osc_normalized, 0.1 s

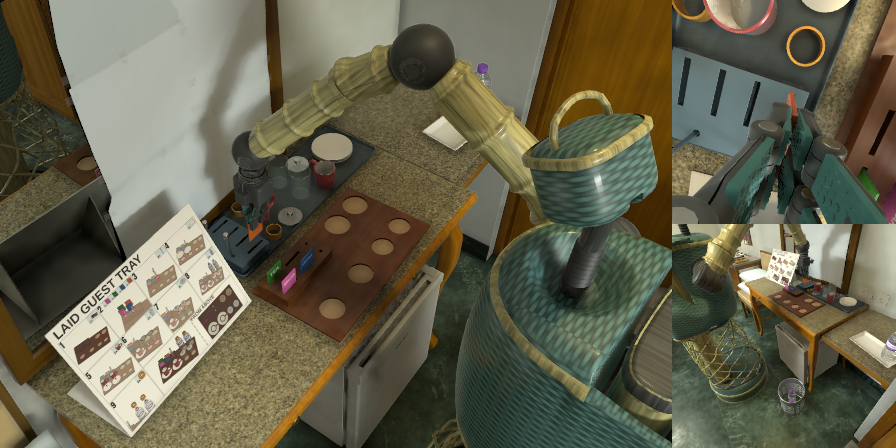R 812 12 888, 6 0 -100, -99 -11 -6, 4. Base. Camera -113 799 2178, 44 -52 -74, -76 -65 0

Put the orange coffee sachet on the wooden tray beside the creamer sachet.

[-0.145, -0.023, -0.001, -0.006, 0.021, 0.006, 1.00, 0.000, 0.000, 0.000]
